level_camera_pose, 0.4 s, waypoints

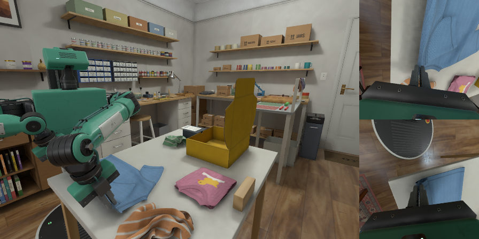R -475 355 638, 23 93 28, 57 -36 74, 4. L -202 357 418, 22 93 29, 58 -36 73, 4. Base. Camera 401, 0 25 97, 100 0 0
R381589410523593528557464574004 L450589354522593529558464573004 B500500500

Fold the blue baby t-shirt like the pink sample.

R377593404524592530557462573001 L445593348525592529559462571002
